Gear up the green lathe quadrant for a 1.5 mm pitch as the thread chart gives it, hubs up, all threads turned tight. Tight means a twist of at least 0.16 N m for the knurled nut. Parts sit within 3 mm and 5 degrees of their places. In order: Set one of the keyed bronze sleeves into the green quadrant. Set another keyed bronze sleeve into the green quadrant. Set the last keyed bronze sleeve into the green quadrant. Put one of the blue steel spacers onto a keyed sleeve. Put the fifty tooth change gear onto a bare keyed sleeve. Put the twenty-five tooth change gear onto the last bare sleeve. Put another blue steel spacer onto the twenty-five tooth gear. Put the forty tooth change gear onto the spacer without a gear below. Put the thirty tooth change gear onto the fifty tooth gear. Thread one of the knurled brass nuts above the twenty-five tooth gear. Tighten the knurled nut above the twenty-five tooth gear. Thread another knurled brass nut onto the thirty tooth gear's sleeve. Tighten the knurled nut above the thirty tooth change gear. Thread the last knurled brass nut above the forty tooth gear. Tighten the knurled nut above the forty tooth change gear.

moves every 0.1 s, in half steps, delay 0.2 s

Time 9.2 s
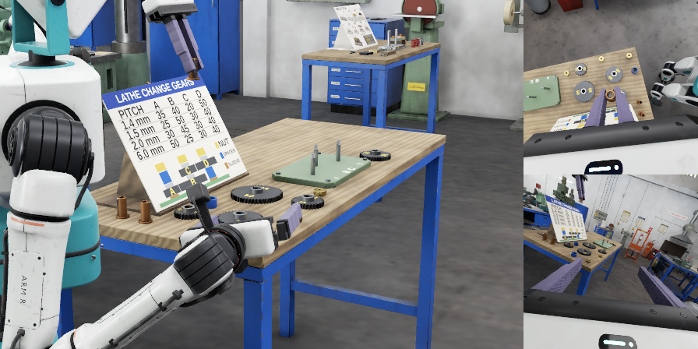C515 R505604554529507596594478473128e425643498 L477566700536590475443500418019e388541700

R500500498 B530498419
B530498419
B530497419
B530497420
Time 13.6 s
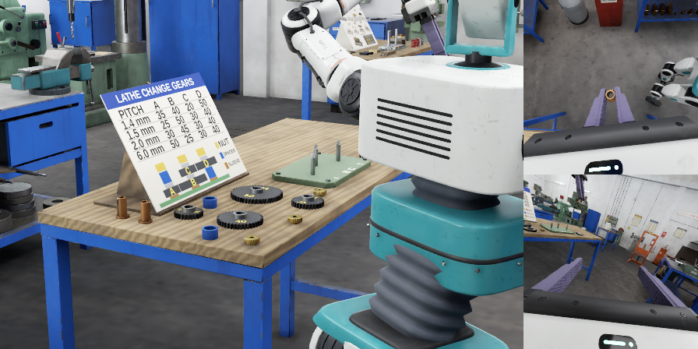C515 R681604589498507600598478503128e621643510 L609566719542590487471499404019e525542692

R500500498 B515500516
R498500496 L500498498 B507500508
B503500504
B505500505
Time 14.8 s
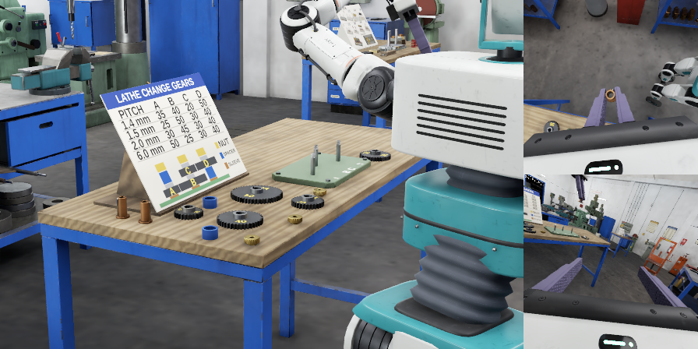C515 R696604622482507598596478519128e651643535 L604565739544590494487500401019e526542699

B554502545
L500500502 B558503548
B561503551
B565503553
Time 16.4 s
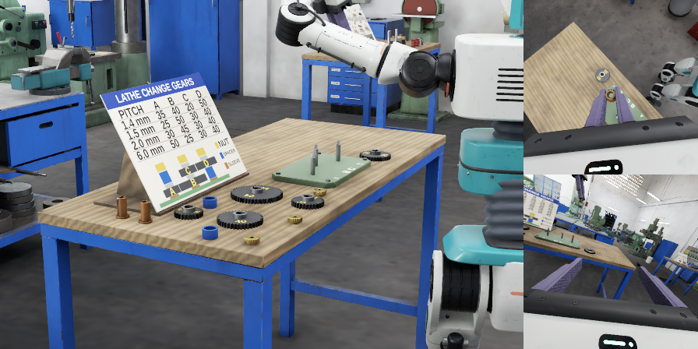C515 R702604777424507565563478575128e721643681 L558566810538590523552500415019e521542730

B559503550
B556502547
B552502543
B547502539
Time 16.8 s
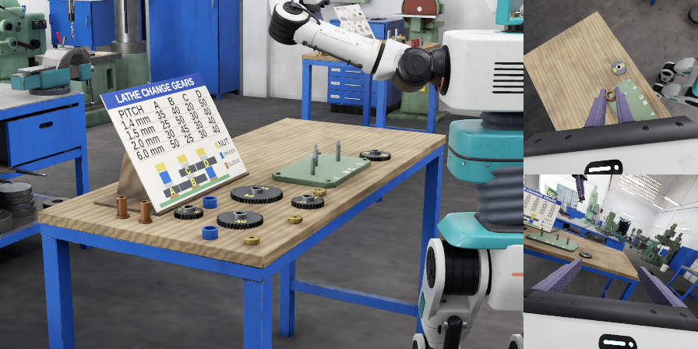C515 R689604811415507553550478584128e723643718 L541566821534590528564500424019e518542736

B542501535
L500500498 B538501532
L502498500 B533501527
B527501522
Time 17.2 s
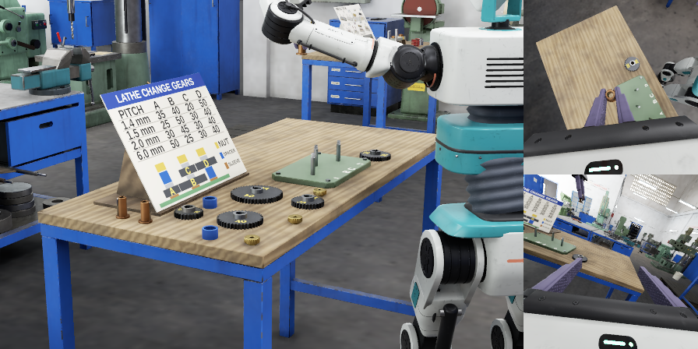C515 R677604834410507543541478589128e720643745 L528566827531590532573500431019e514542741

B520500517
R504498498 L502498498 B514500513
B509500508
R500500498 B504500504
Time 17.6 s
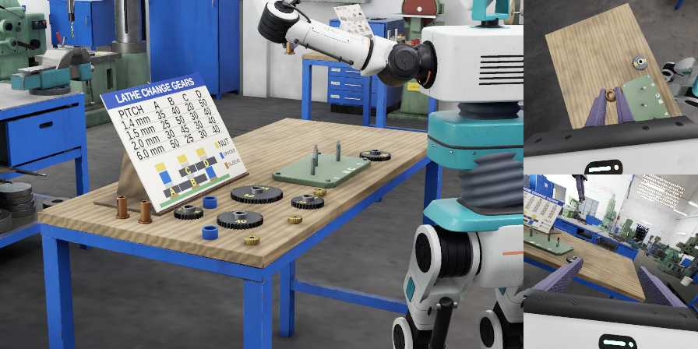C515 R669604845408507538535478591128e718643759 L521566830529590534576500436019e513541743

B501500506
B500500515
B500500527
B500500538
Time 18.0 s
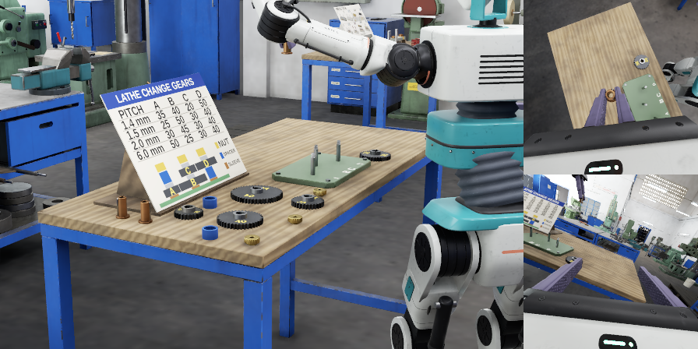C515 R667604846407507536533478592128e717643761 L520565828528590534578500437019e512541740

L498500498 B500500547
B500500555
R498500500 B500500562
L500500498 B500500568
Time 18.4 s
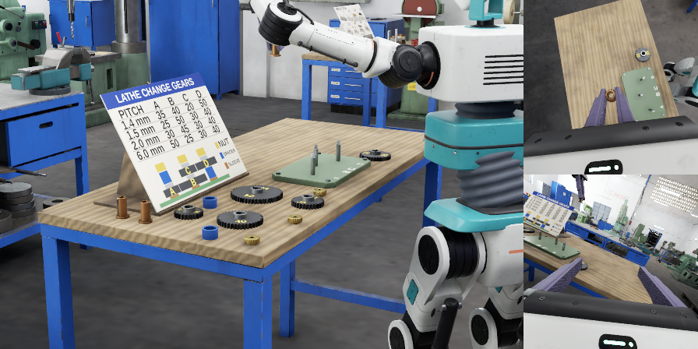C515 R653604847403507522520478595128e714643771 L509566809523590538586500449019e514542721

B500500573
B500500577
B500500578
B500500578
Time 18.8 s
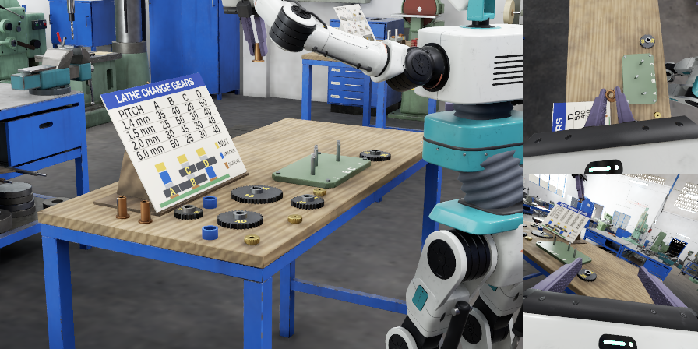C515 R630604846400507500499478598128e707643785 L498566777514590542595500469019e523542692

L500498500 B500500576
B500500573
B500500569
B500500564
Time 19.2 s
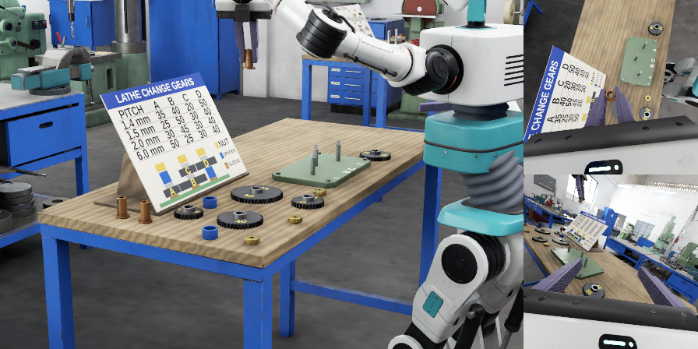C515 R607604839403507477476478595128e696643798 L495566741504590544600500492019e539542665

B500500557
B500500548
L500500502 B500500538
R502500502 B500500529
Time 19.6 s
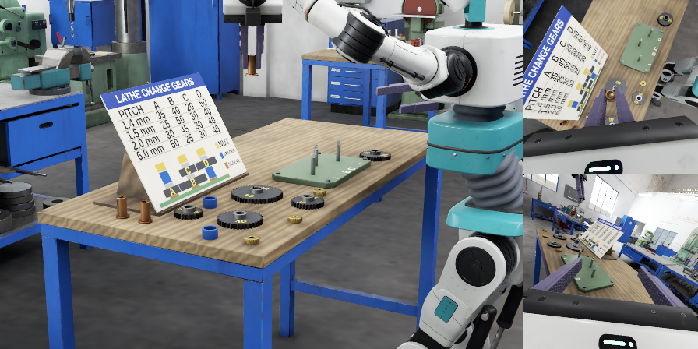C515 R591604830408507460460478589128e686643806 L498566715496590544600500510019e555542647

L500500502 B500500519
hold
L500500504
hold
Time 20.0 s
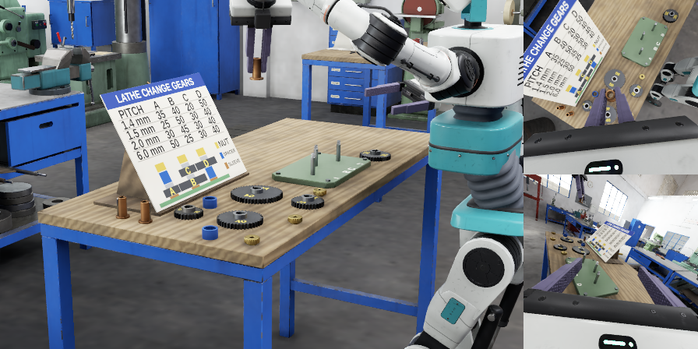C515 R586604827411507455454478586128e682643808 L500566706493590544599500516019e561542642

hold
hold
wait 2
L500502496500498500500
L501504490
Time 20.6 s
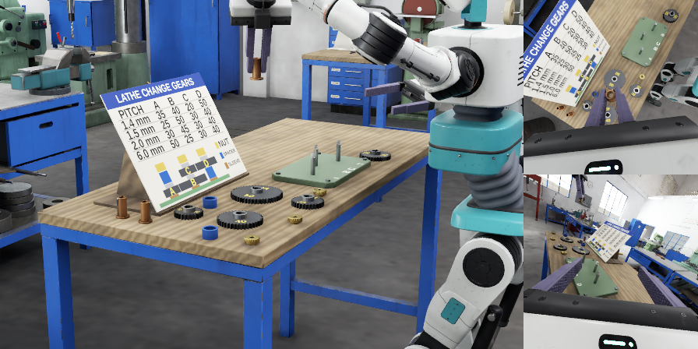C515 R586604827411507455455478586128e682643808 L500566707494590544599500515019e560541642

L501506484500496500500
L499510478500494500500
L499514476500492500500e513512485
L502516474500492500500e515514483
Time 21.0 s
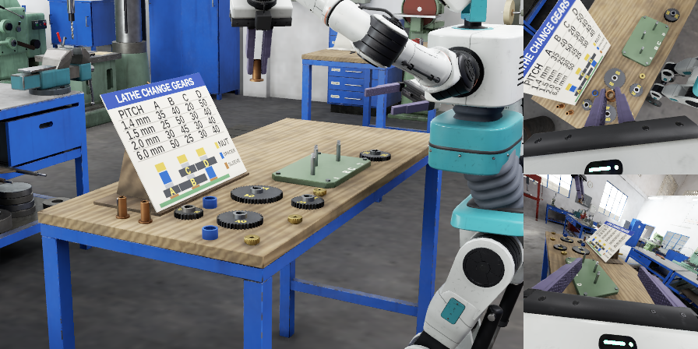C515 R586604827411507455455478586128e682643808 L500567704492590544598500518019e561544640

L502520472500492500500e513522483
L502526472500490500500e511530483
L504530474498490500500e515534481
L505534476498492500500e511542483
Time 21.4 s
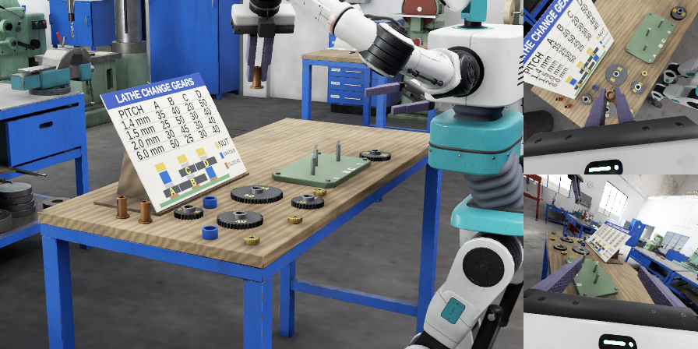C515 R586604827411507455455478586128e682643808 L500571698489590543597500524019e564549636

L507540482500494500500e509548485
L509548491500494498500e505556488
L510554503
L514570527500502500500e492576502
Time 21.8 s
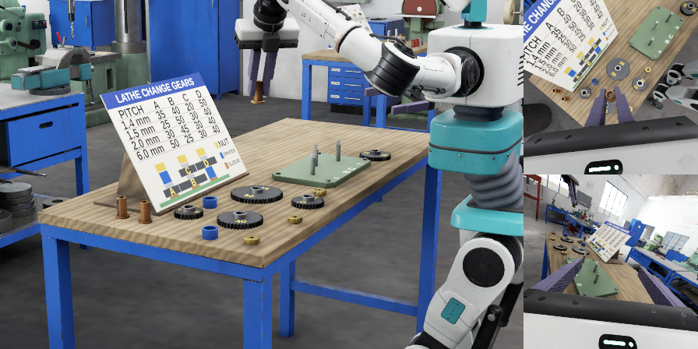C515 R586604827411507455455478586128e682643808 L502580694486590542595500530019e566560633

L515572551500506500500e488562507
L509548555500508500500e492520505
L502524536500506500500e496488500
L499510522e498486498
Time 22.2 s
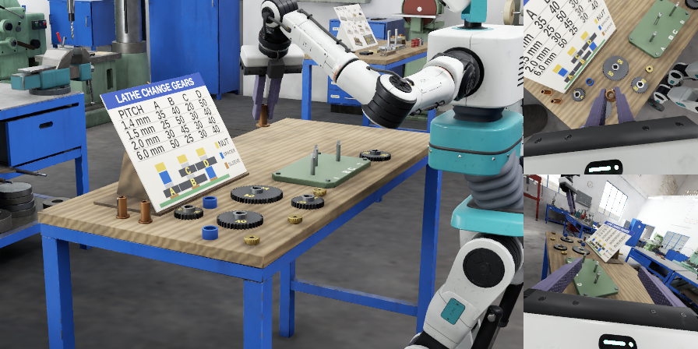C515 R586604827411507455455478586128e682643808 L504594701488590542596500528019e564571634

L499508516502502500500e498494498
L499510520500504500500e488512507
L500514532500506500500e468540524
L501518554500510500500e455558539
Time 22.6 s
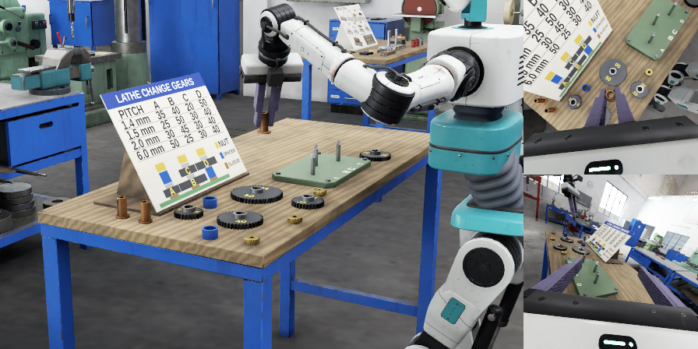C515 R586604827411507455455478586128e682643808 L504597706489590543597500526019e563570634

L503522574500514500500e449552549
L506520591500518502500e449536555
L514516603502522502500e446524563
L521510614502524500500e446510567
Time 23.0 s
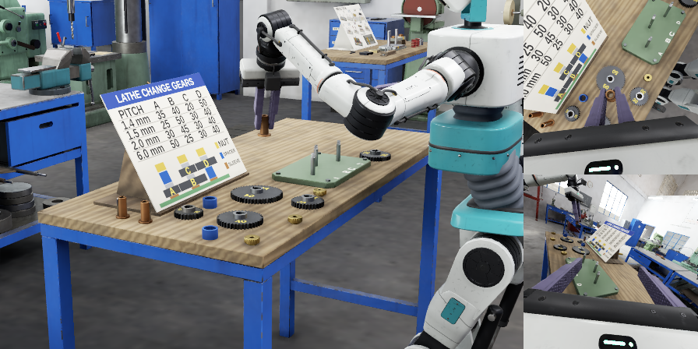C515 R586604827411507455455478586128e682643808 L505601719493590543599500517019e552581645

L529506620502526500500e448498569
L537498622502528500500e449488575
L543494619502528500500e453478577
L549490615502530500500e459472576
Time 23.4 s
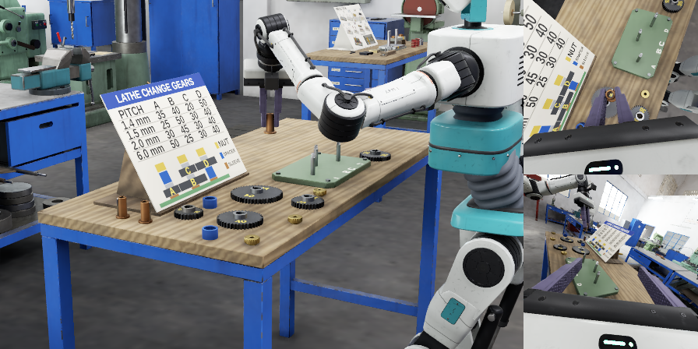C515 R586604827411507455455478586128e682643808 L510604745501590544600500498019e540581661

L557490612502530500500e465464576
L560490604502528500500e474462569
Re500500500 L562490594502528500500e480458563
L561494582502526500500e484456557
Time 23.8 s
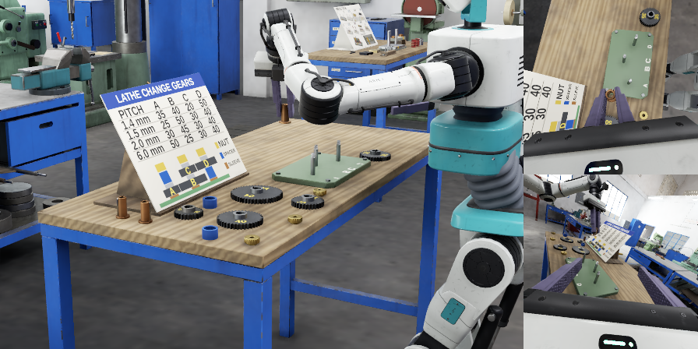C515 R586604827411507455455478586128e682642808 L522602770511590542597500475019e532573678

Re500504502 L558498572502524500500e491458552
L552500561504522500500e495458542
L547504549502520500500e498466538
L540504539502518500500e500466530
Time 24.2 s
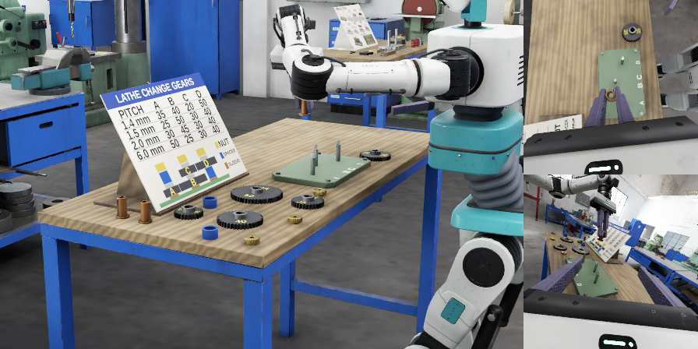C515 R586604827411507455455478586128e682643808 L534601787518590540590501457019e530563690

L532506530502514500500e501472524
L525508522502510498500e503474518
L517508515500510498500e503478514
L511506511500508500500e501488512
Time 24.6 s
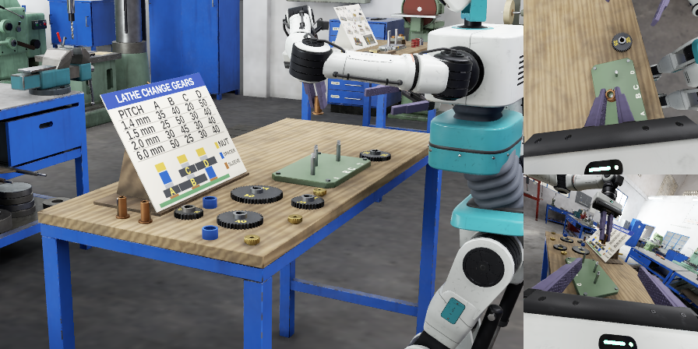C515 R586604827411507455455478586128e682643808 L543602795523590538584501446019e530557696

L507504508e502488506
L506504504500502500500e502490502
L502502502500502500500
hold
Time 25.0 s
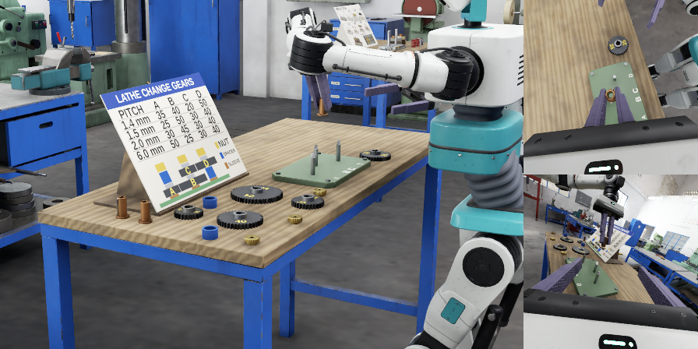C515 R586604827411507455455478586128e682643808 L545604797525590537582501442019e531554698

hold
hold
L500498500513542517500
L500498500524582534500
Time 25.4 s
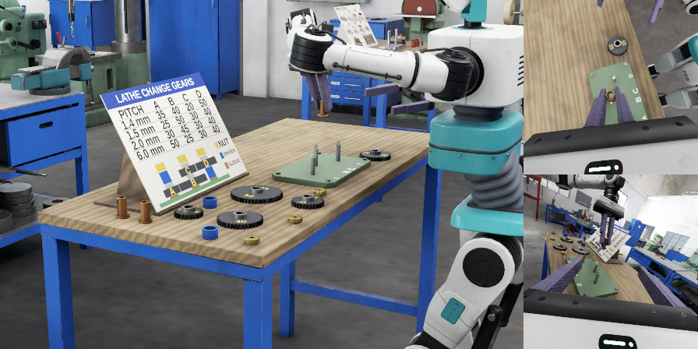C515 R586604827411507455455478586128e682643808 L545604798525590537581501442019e531554698

L500500500528596540500
L500500500526598540500e498516502
L500500500526598540500
L500500500528598540500
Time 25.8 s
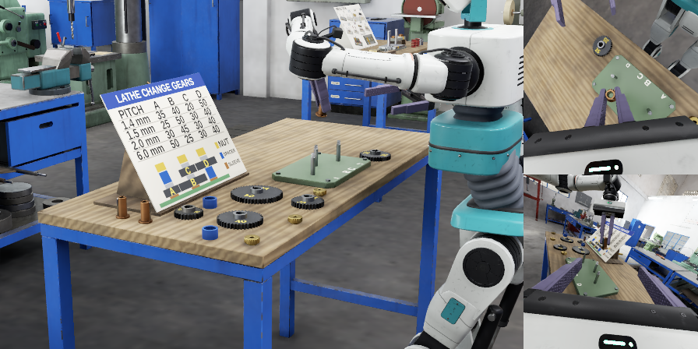C515 R586604827411507455455478586128e682643808 L545604798525589537523531408019e530558699

L500500500528598540500e500510504
L500498500528598540500
L500498500528598540500
L500500500528598540500
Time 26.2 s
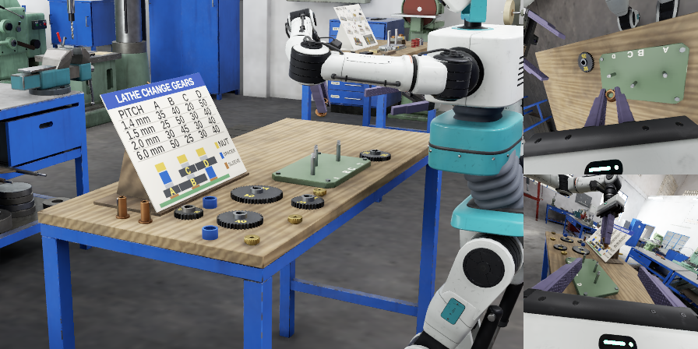C515 R586604827411507455455478586128e682644808 L545604798526590536446545429019e530561700

L500500500528598540500e500510504
Re502496496 L500500500527596542500
L500500500527596542500
L500500500528598540500
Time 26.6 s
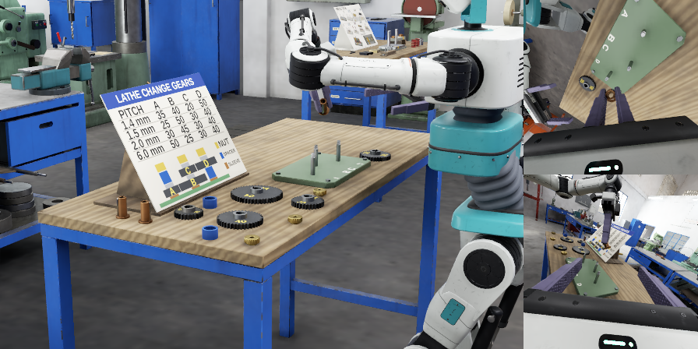C515 R586604827411507455455478586128e682644808 L545604798525590536404529495019e530564701

L500500500528598540500
L500498500528598540500
L502498500528598540500
L500500500528598540500e500506500
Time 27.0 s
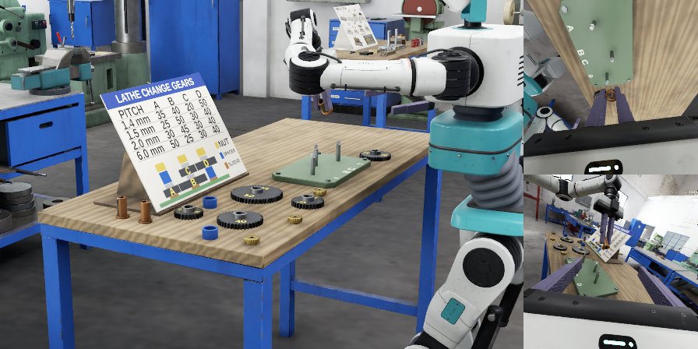C515 R586604827411507455455478586128e682643808 L545604798525590536425494566019e530568702

L500500500528598540500
L500498500530598540500
L500500500530598540500
L500502500526592540500
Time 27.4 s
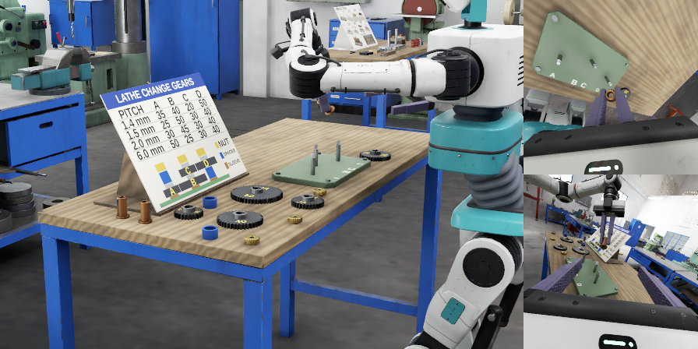C515 R586604827411507455455478586128e682643808 L545604798525589537494463593019e530570702

L500510500512558539500
L500520500500522536500e500482506
L502526500494506536500
L500526500494504536500
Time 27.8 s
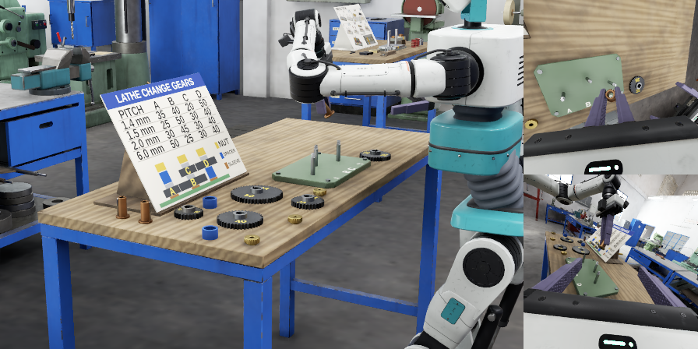C515 R586604827411507455455478586128e682643808 L545607797515592535546462580019e530570703

L500526500494504536500
L500524500494504538500
L500524500494502538500
L500524498494502536500
